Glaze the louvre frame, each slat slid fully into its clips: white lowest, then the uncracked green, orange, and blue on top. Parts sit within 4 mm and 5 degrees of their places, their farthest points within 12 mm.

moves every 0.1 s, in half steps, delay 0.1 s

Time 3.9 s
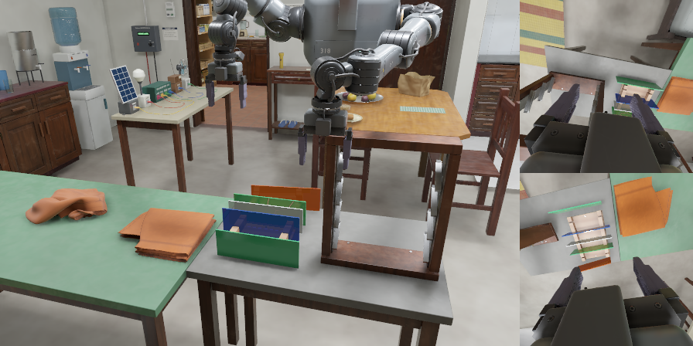C524 R476582563500600500404500528094e458476626 L541599481500600500404500528094e597539543

hold
R500494500 L500494500
R500482500e500482500 L500482500e500482500
R500466500e500464500 L500466500e500466500
R499452498e501456502 L499452498e500456500
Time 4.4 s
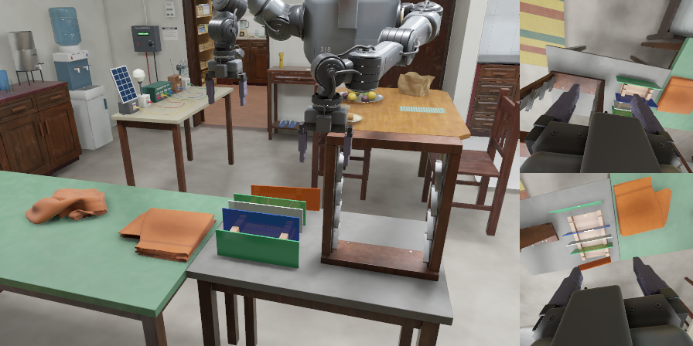C524 R476579563500600500404500528094e458475627 L541596481500600500404500528094e597538543

R500450500e501456504 L500450500e500454500
R500456500e501458502 L500456500e500456500
R500460500e500460500 L500460500e500460500
R500464500e499462498 L500464500e500462500
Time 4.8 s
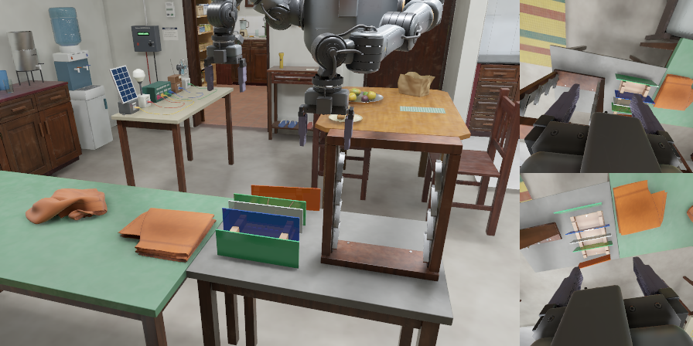C524 R476569563500600500404500528094e458465627 L541586481500600500404500528094e597528543

R500474500e498466494 L500472500e501466502
R500490500e498480494
hold
hold
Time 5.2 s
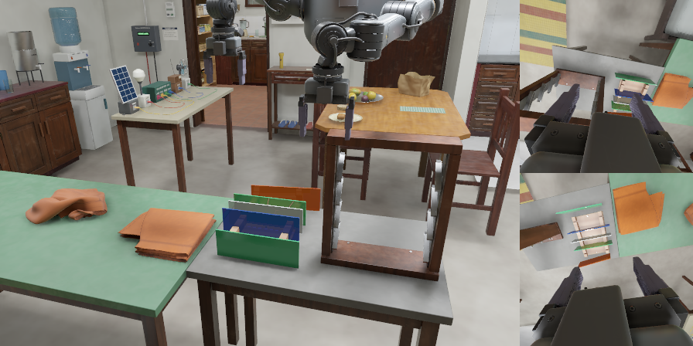C524 R476564563500600500404500528094e458458626 L541581481500600500404500528094e597521543

hold
hold
R500498500
B503503497
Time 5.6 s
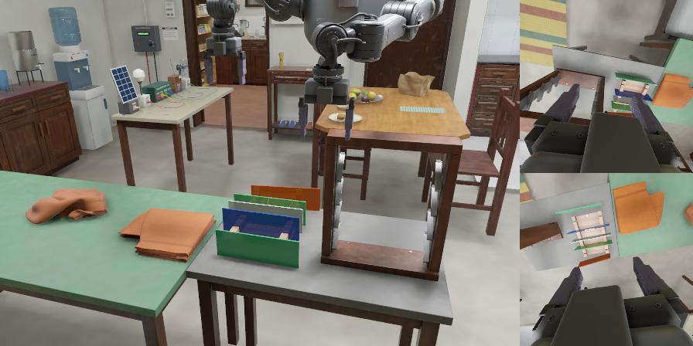C524 R476564563500600500404500528094e458458626 L541581481500600500404500528094e597521543

B507507492
B512511487
B516515482
B520519476
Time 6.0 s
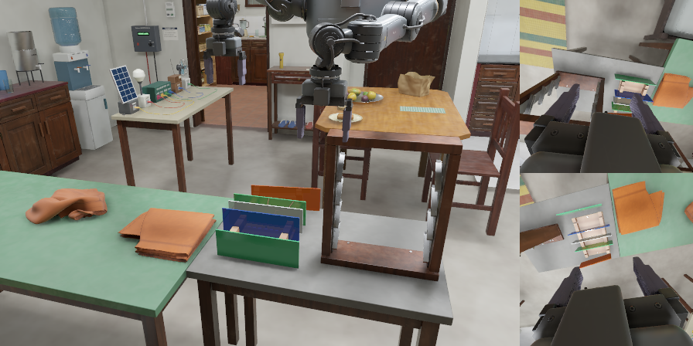C524 R476564561500600500405500531094e459458626 L539581478500600500405500531094e596521539

B525523471
B529527467
B533531463
B536534459
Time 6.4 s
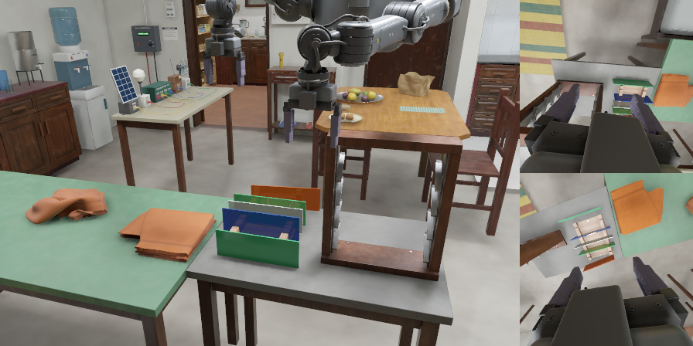C524 R476564557500600500409500541094e467458622 L529581467500600500409500541094e593521520

B540536455
B543538451
B546541449
B548543446
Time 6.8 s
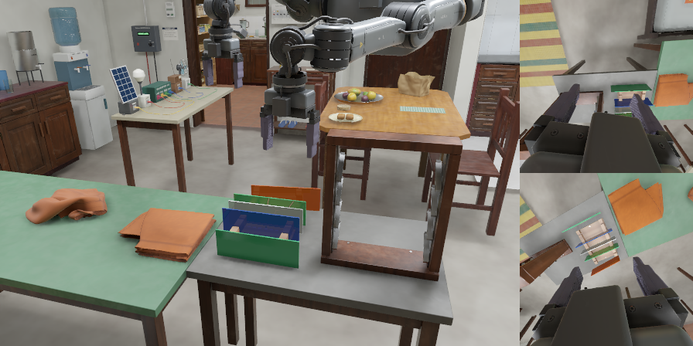C524 R475564551500600500415500552094e473458619 L516581455500600500415500552094e587521504

B550544444
B552546442
B553547441
B554547440
